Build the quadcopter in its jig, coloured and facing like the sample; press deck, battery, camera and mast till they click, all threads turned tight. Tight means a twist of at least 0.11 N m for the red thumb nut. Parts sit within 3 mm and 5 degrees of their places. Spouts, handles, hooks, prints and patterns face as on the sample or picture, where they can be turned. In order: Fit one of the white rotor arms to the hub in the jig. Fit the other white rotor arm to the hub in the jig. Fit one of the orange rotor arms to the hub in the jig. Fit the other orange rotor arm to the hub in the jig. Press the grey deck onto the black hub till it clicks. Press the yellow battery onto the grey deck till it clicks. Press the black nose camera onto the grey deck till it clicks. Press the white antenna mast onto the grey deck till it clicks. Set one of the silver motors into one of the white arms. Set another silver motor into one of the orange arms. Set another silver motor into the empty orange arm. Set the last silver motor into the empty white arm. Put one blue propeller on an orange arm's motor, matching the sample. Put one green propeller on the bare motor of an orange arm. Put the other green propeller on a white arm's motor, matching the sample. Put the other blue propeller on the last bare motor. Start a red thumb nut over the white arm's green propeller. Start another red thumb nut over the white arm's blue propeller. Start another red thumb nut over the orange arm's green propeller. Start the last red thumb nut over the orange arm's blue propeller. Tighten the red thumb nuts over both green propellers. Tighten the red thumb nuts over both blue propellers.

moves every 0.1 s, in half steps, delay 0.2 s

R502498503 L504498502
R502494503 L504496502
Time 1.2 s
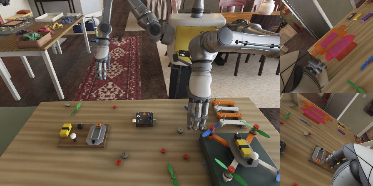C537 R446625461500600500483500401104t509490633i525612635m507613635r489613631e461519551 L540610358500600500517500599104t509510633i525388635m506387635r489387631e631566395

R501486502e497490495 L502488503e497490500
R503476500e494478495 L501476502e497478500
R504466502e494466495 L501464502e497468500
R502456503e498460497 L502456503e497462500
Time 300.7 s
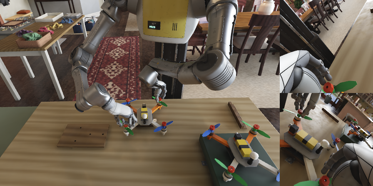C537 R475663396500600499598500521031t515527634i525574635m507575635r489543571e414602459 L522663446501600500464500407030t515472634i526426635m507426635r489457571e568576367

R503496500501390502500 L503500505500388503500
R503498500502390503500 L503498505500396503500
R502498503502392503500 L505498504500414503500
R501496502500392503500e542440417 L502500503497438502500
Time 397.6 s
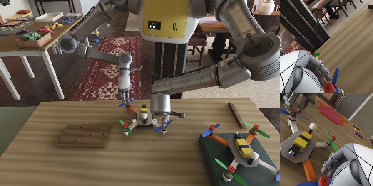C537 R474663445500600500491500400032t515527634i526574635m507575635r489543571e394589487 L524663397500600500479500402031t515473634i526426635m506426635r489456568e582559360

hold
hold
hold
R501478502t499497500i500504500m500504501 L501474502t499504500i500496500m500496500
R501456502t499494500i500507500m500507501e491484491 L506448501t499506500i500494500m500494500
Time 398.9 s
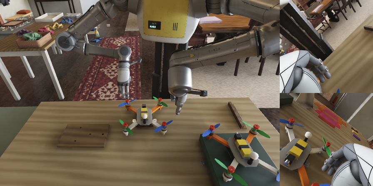C537 R474652445500600500491500400045t514521634i526581635m507581635r489543571e392586486 L541628390499600500479499402045t514480634i526419635m507419636r489456571e605531359

L517508496
L506504498
hold
hold
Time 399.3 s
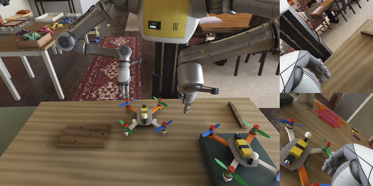C537 R474652445500600500491500400045t514521634i526581635m507581635r489543571e392586486 L545628388499600500479500402045t514480634i526419635m507419636r489456571e608530360

hold
hold
R481492501500494500500t499497500i500503500m500503500
R457484501500486500500t499493500i500506500m500506500
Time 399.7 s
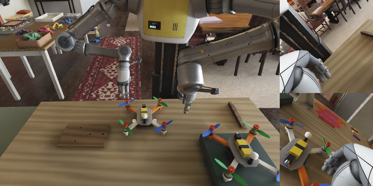C537 R474652445500600500491500400045t514521634i526581635m507581635r489543571e392586486 L545628388500600500479500402045t514480634i526419635m507419636r489456571e608530360

R431474502500476500500t499493500i500507500m500507500
R413468505500468500500
R401464506500466500500e453332565
R399462505502464499500e472334568
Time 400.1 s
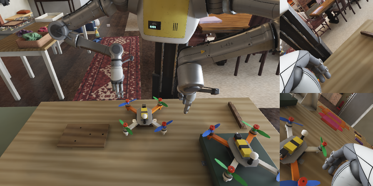C537 R461647445499600500508500400058t513514634i526588635m507588635r489543571e381564494 L545628388500600500479500402045t514480634i526419635m507419636r489456571e608531360

R399462502502464499500e488354574
R406464502502466499500e504384568
R425470504499474498500
R445478505500482500500
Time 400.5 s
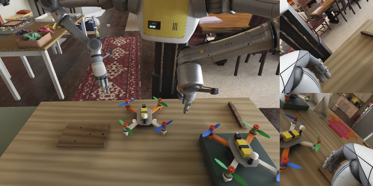C537 R439640446500600500534500406059t512514634i526589635m507589635r489543571e378533510 L545628388500600500479500402045t514480634i526419635m507419636r489456571e608531360

R471488503500490500500
R492494499500496500500
R500500500
hold
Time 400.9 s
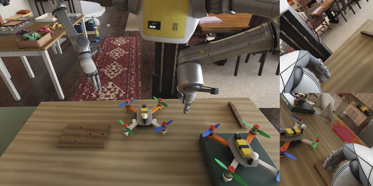C537 R432637446500600500542500409059t512514634i526589635m507589635r489543571e380527516 L545628388500600500479500402045t514480634i526419635m507419636r489456571e608531360

hold
hold
hold
hold
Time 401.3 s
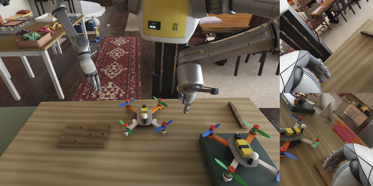C537 R432637446500600500542500409059t512514634i526589635m507589635r489543571e380527515 L545628388500600500479500402045t514480634i526419635m507419636r489456571e608531360

hold
hold
hold
hold
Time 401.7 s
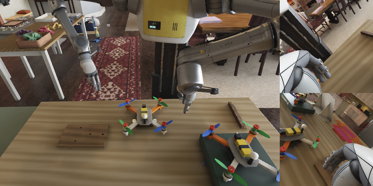C537 R432637446500600500542500409059t512514634i526589635m507589635r489543571e380527515 L545628388500600500479500402045t514480634i526419635m507419636r489456571e608531360

hold
hold
hold
hold
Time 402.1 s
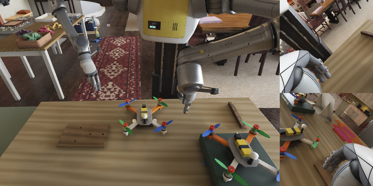C537 R432637446500600500542500409059t512514634i526589635m507589635r489543571e380527515 L545628388500600500479500402045t514480634i526419635m507419636r489456571e608531360

done
